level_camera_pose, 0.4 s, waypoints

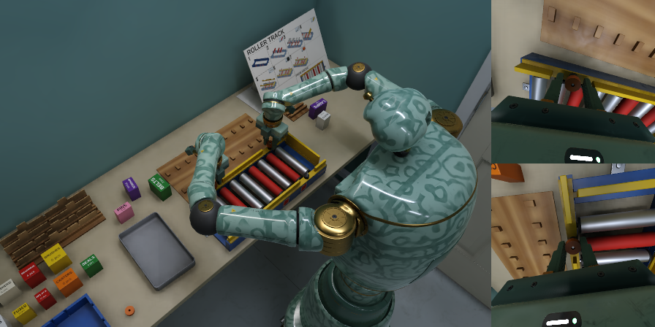R 108 1205 1039, 0 100 0, 76 0 -64, 27. L -94 1206 851, 0 100 0, 70 0 72, 37. Base. Camera 2134, 1 79 62, 100 -1 0
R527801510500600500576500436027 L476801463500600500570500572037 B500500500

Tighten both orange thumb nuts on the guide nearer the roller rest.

R527801510500600500500500400021 L476801463500600499578500563022
